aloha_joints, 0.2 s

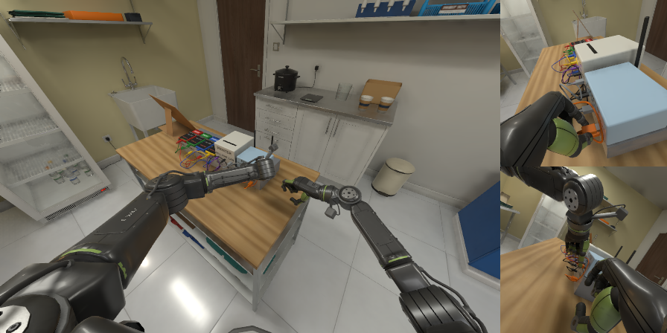R joints 44 18 -40 66 101 -50 -58, 582 2 108, 9 58 -81, 39 73 56, 17, tips 17 24 106, 17 70 107, 6 43 74, -10 40 66, -21 39 59. L joints 69 20 -80 73 24 -92 136, 652 168 111, 45 -10 -89, -27 -96 -3, 1, tips 14 -35 124, 16 -58 125, 6 -45 63, -10 -43 56, -22 -42 51. Torso joints 468. Base. Head 16 39. Camera 107 24 628, 75 21 -63, 27 -96 0
[1.204, 0.347, -1.398, 1.273, 0.423, -1.601, 2.369, 0.01, 0.014, -0.035, 0.124, 0.016, -0.058, 0.125, 0.006, -0.045, 0.063, -0.010, -0.043, 0.056, -0.022, -0.042, 0.051, 0.772, 0.321, -0.695, 1.152, 1.758, -0.878, -1.018, 0.18, 0.017, 0.024, 0.106, 0.017, 0.070, 0.107, 0.006, 0.043, 0.074, -0.010, 0.040, 0.066, -0.021, 0.039, 0.059, 0.468, 0.000, 0.000, 0.000, 0.273, 0.681]

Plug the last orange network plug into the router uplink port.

[1.206, 0.341, -1.398, 1.264, 0.422, -1.597, 2.366, 0.00, 0.020, -0.068, 0.109, 0.023, -0.026, 0.108, 0.006, -0.045, 0.063, -0.010, -0.043, 0.056, -0.021, -0.042, 0.051, 0.772, 0.320, -0.695, 1.151, 1.759, -0.879, -1.019, 0.18, 0.017, 0.024, 0.107, 0.017, 0.071, 0.107, 0.007, 0.043, 0.074, -0.010, 0.040, 0.065, -0.021, 0.039, 0.059, 0.468, 0.000, 0.000, 0.000, 0.273, 0.682]
